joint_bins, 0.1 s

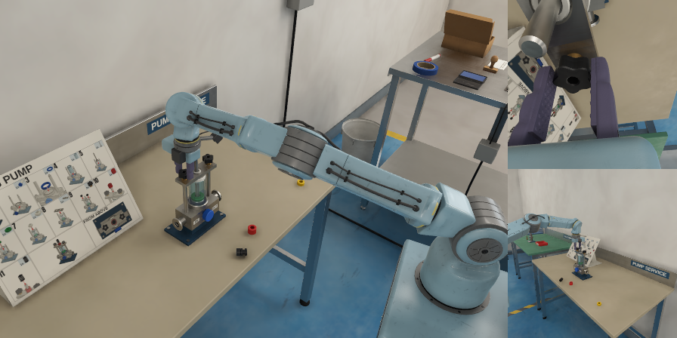R joints -17 70 -52 44 -101 -98 116, 758 18 1011, 0 1 -100, -97 23 1, 31. Torso joints 595. Base. Camera 220 840 1752, 32 -74 -59, -90 -42 5

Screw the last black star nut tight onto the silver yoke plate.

129 130 128 123 129 126 166 89 128 128 128 128
